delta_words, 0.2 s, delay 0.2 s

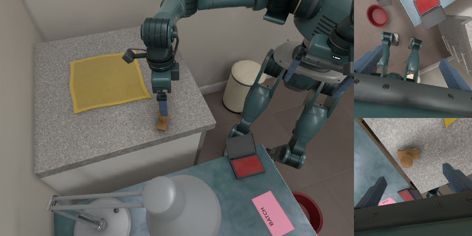R -20 520 423, 6 100 -4, -1 4 100, 110. L 363 428 398, 0 100 0, -90 0 44, 110. Camera 1516, 3 83 55, 100 -3 0

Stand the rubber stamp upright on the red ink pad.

R left 10 up 7 near 15 tipaway 2 cw 4 tipleft 3 L up 1
